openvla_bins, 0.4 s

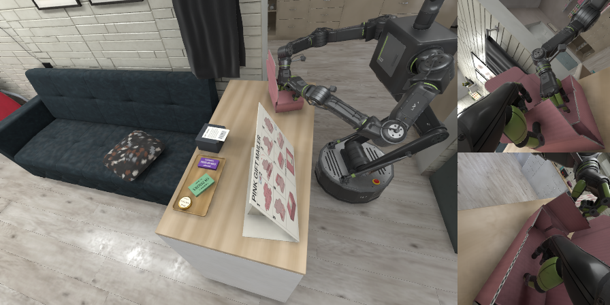R 322 -336 1214, -2 65 76, 5 76 -65, 20, tips 16 23 124, 15 72 125, 6 43 74, -10 40 66, -21 39 59. L 309 -308 1057, -22 14 97, 32 95 -6, 27, tips 16 -18 106, 16 -76 108, 6 -44 75, -10 -40 66, -22 -39 60. Base. Camera 761, -13 -64 -75

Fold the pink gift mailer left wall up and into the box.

128 128 128 128 128 128 60 127 127 128 128 128 128 128 128 128 128 128 128 128 128 128 131 149 114 130 135 137 72 128 128 128 128 128 128 128 128 128 128 128 128 128 128 128 128 128 128
